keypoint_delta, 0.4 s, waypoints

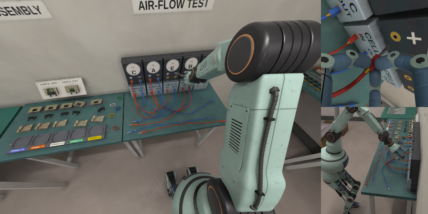R 199 527 624, 1 73 69, 72 -48 50, 9, tips 0 -14 133, 8 4 131, -13 8 132. Base. Head -10 54. Camera 693, 0 81 59, 100 0 0

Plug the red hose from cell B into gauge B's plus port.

R499501503507495505493504495t500507495i500500501m507492493 B500500500 E499499
